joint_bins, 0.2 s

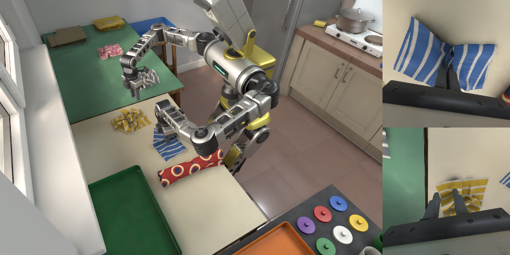R joints 80 67 -87 107 85 -86 20, 417 -318 97, 0 0 -100, -35 94 0, 29. L joints 76 11 -98 96 75 -81 83, 370 -23 17, 0 0 -100, 8 100 0, 4. Torso joints 375. Base. Camera 645 728 919, -33 -61 -72, -88 47 0

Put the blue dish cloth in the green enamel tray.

128 128 128 128 128 128 128 67 134 129 130 131 134 125 129 13 128 128 128 128
